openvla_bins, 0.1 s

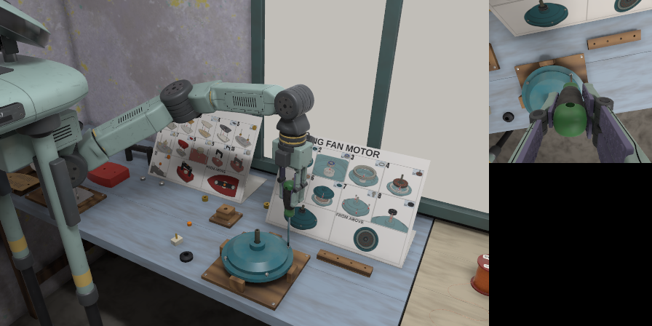R 116 79 1050, 2 88 47, 75 30 -59, 31. Base. Camera 1569, -2 -88 -47

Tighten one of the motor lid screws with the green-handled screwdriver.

128 128 128 129 166 148 47 128 128 128
